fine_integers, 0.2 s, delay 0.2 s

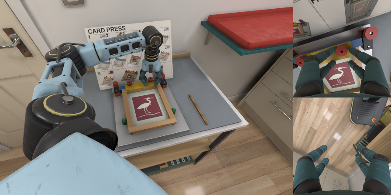R 336 -324 153, 0 0 -100, -13 99 0, 70, tips 19 -43 131, 19 43 131, -19 43 131, -19 -43 131. L 454 394 83, 0 0 -100, 68 -73 0, 32, tips 19 24 131, 19 -25 131, -19 -24 131, -19 24 131. Base. Head 46 50. Camera 106 56 534, 44 47 -77, 72 -69 0
33576,-32410,15267,2007,-31315,-64,7015,1860,-4304,13126,1857,4331,13103,-1857,4331,13103,-1857,-4330,13103,45408,39379,8260,29245,11459,-45,3249,1883,2419,13089,1857,-2450,13113,-1857,-2372,13085,-1857,2352,13072,0,0,0,8107,8715

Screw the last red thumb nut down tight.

33571,-32396,15273,2007,-31315,-90,6992,1860,-4323,13126,1857,4288,13071,-1857,4288,13071,-1857,-4285,13071,47252,38813,8164,18988,25033,55,3217,1883,2406,13085,1857,-2460,13129,-1857,-2358,13093,-1857,2388,13080,2,-1,-1,8101,8715
